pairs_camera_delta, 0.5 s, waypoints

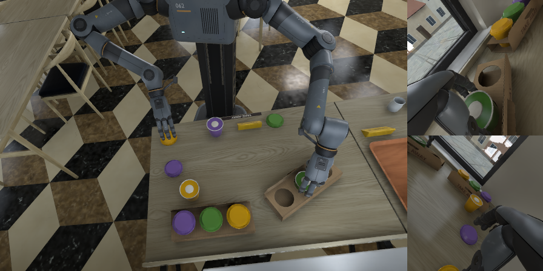R -147 -42 943, 10 64 76, 22 73 -65, 96, tips 16 -13 122, 29 105 124, 6 107 125, -18 107 121. L 379 167 808, 10 55 83, 38 -79 48, 72, tips 17 -4 124, 28 -92 125, 6 -92 125, -14 -43 57. Base. Camera 881, -11 -54 -83

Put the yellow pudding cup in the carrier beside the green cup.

R: position x=+0 y=+0 z=+0 grip=-1 thumb thumb_x=+0 thumb_y=+0 thumb_z=+0 index index_x=+1 index_y=+2 index_z=+0 middle middle_x=+0 middle_y=+0 middle_z=-1 ring ring_x=+0 ring_y=-1 ring_z=+0 | L: position x=+0 y=+0 z=+0 rotation rx=-0.1 ry=+0.5 rz=+0.4 grip=+15 thumb thumb_x=+0 thumb_y=+9 thumb_z=+0 index index_x=+1 index_y=-6 index_z=+0 middle middle_x=+0 middle_y=-6 middle_z=+0 ring ring_x=+0 ring_y=+3 ring_z=+8
